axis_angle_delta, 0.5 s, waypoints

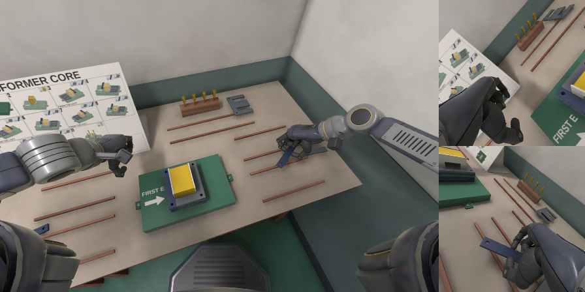R 446 -235 55, -17 15 -97, 65 76 0, 8, tips 17 31 107, 19 62 109, 7 45 62, -10 43 56, -22 42 51. L 381 269 113, 0 0 -100, -100 1 0, 27, tips 16 -18 107, 16 -77 108, 6 -44 74, -10 -40 66, -21 -39 60. Base. Head 0 55. Camera 104 -1 592, 57 0 -82, 0 -100 0

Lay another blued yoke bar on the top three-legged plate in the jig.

right position: -0.1 17.0 2.3; rotation: 0.04 0.01 1.00 32.9; gripper: 0.0; thumb: 0.0 0.6 -0.3; index: 0.0 -0.8 -0.4; middle: 0.0 0.0 0.0; ring: 0.0 0.0 0.0; little: 0.0 0.0 0.0
left position: 0.0 0.0 0.0; rotation: -0.85 0.51 0.12 0.1; gripper: 2.7; thumb: 0.0 0.0 0.0; index: 0.0 0.0 0.0; middle: 0.0 0.0 0.0; ring: 0.0 0.0 0.0; little: 0.0 0.0 0.0
base: 0.0 0.0 0.0
